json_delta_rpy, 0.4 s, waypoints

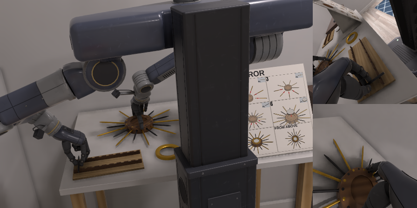R 541 82 832, 0 0 -100, 100 2 0, 96, tips 15 -17 120, 21 111 122, 4 111 124, -13 105 122, -28 100 104. L 312 336 830, 0 0 -100, 7 100 0, 3, tips 15 -38 125, 24 -56 126, 7 -55 126, -10 -40 66, -21 -39 60. Base. Camera -773 248 1479, 90 -17 -40, -22 -97 -9

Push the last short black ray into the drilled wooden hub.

{"right": {"position": {"x": -0.4, "y": -0.1, "z": -2.3}, "rotation": {"roll": 0.0, "pitch": 0.2, "yaw": 0.0}, "thumb": {"thumb_x": -2.6, "thumb_y": 15.0, "thumb_z": 3.0}, "index": {"index_x": -0.1, "index_y": -11.9, "index_z": 4.0}, "middle": {"middle_x": 0.1, "middle_y": -9.7, "middle_z": 1.9}, "ring": {"ring_x": 0.1, "ring_y": -5.0, "ring_z": 1.3}}, "left": {"position": {"x": 0.2, "y": 0.2, "z": -0.2}, "grip": 0.00, "thumb": {"thumb_x": 1.9, "thumb_y": -16.1, "thumb_z": -5.8}, "index": {"index_x": -2.4, "index_y": 6.6, "index_z": -3.4}, "middle": {"middle_x": -0.6, "middle_y": 7.1, "middle_z": -4.4}, "ring": {"ring_x": 0.0, "ring_y": 0.0, "ring_z": -3.0}, "little": {"little_x": 1.0, "little_y": 0.0, "little_z": -3.1}}, "base": {"forward": 0.1, "left": -0.2, "turn_left": 0.0}}
